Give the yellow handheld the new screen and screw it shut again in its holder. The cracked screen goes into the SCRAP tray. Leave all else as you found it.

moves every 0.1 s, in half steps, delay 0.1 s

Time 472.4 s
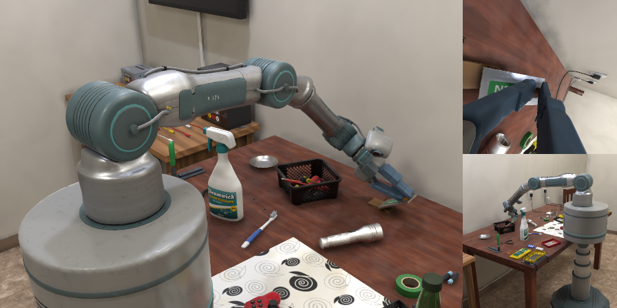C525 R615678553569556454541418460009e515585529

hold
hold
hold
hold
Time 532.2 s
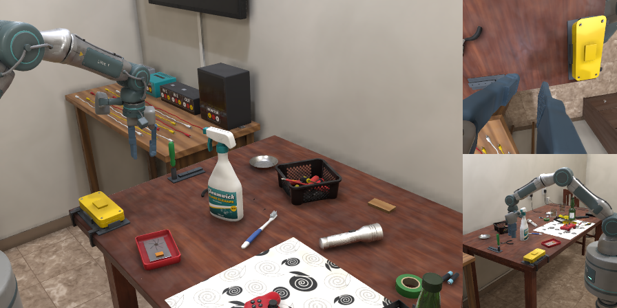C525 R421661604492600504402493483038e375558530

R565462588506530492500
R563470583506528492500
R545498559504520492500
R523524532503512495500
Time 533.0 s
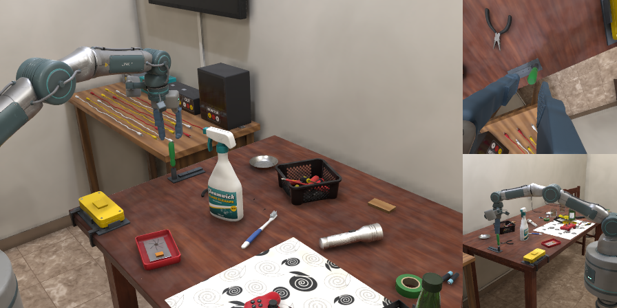C525 R438657626501600508400500509038e383582543

hold
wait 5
R496496495
hold
hold
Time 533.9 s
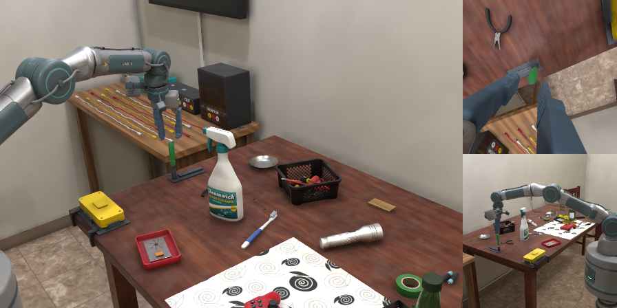C525 R437657626501600509400500509038e383581543

hold
R504524499501500502500
R506550500
R508572499499500503500
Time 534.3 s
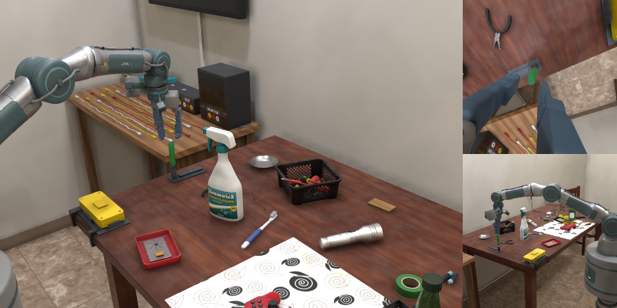C525 R438658626501600509400500509038e383582543

R504568499
R503556497
R501540496
R501522496
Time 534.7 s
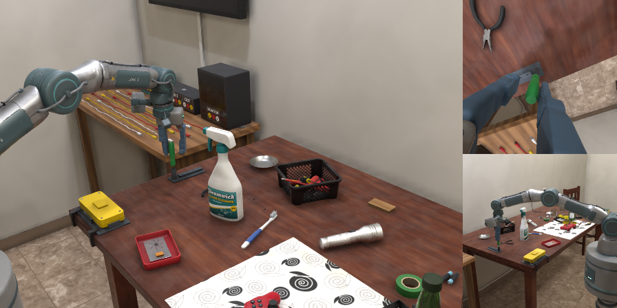C525 R439671626499600508400499509038e385589545

hold
hold
hold
hold
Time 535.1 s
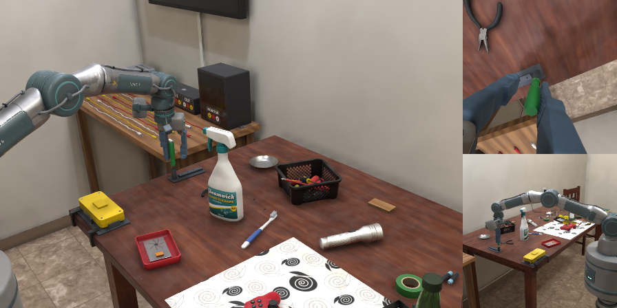C525 R440676626499600508400499509038e386590545

R497496499500500500462
R499496498
hold
hold
hold
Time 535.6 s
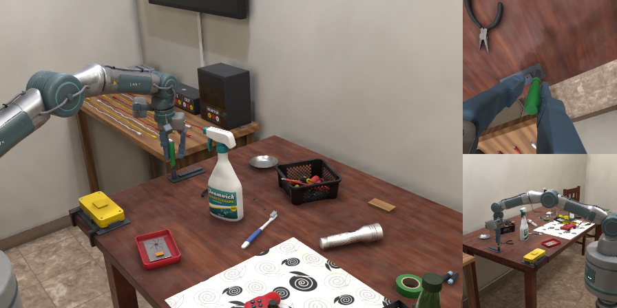C525 R440676626499600508400499509018e386591545

hold
hold
R497478497
R497456497
R497442499
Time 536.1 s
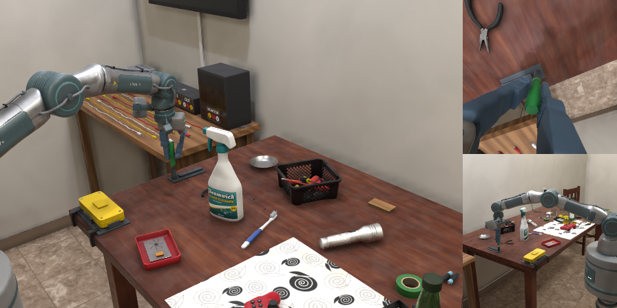C525 R440675626499600508400499509017e386590545

R494444496500496500500
R482446485500480500500
R463448470500456500500
R436462454502426499500
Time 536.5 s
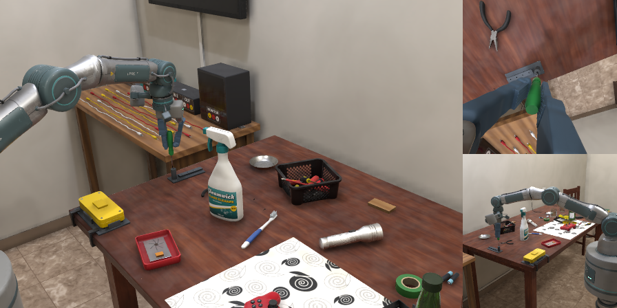C525 R439664625499600508400499503017e385585543

R417482439500402500500
R407494429499388498500
R407494429500384500500
R407494429498386501500
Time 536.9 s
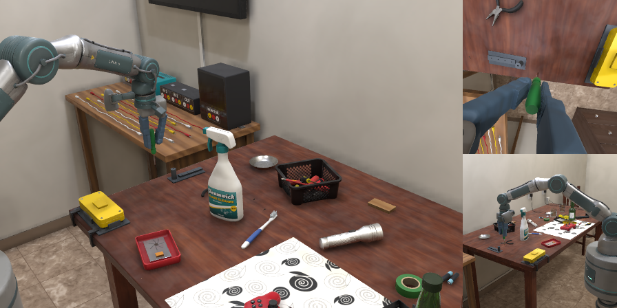C525 R424660615495600507417500444017e376565535

R407494429498386501500
R407496429498386501500
R407494429498386501500
R412494432498388501500
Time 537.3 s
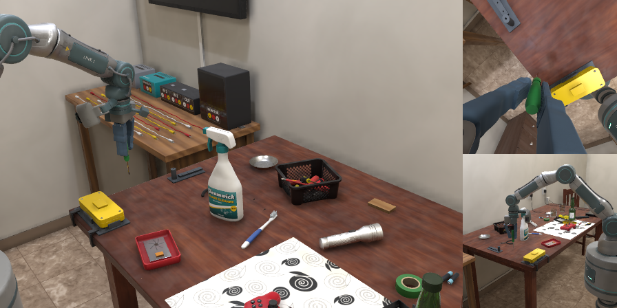C525 R408659602492600503473501404017e367551527

R418498436500396500500
R441516454500424500500
R464530474498458501500
R486526490498482501500
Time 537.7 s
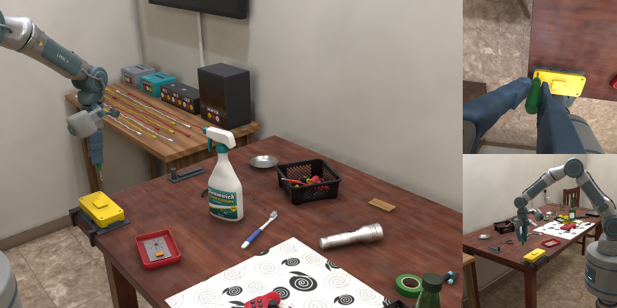C525 R390660589493600497550501414017e358543521

hold
hold
hold
hold
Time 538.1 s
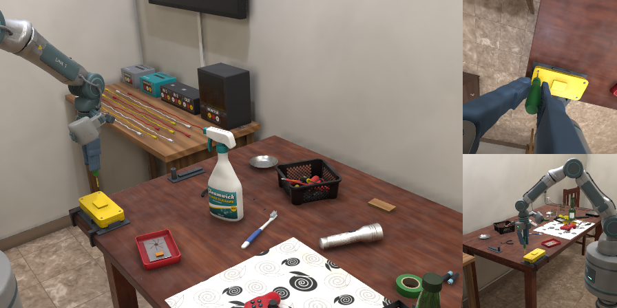C525 R389664587493600496557500418017e358543522

hold
hold
R497498499
hold
hold
R500498500
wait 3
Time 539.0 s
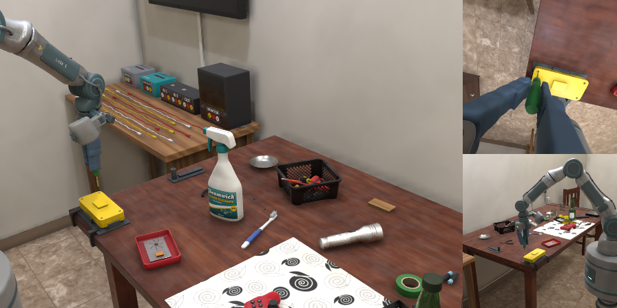C525 R389664588493600496557500418017e358544522

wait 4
R495502497500532500500
R491506497501564502500
R489508499501580502500
R491508499500574500500
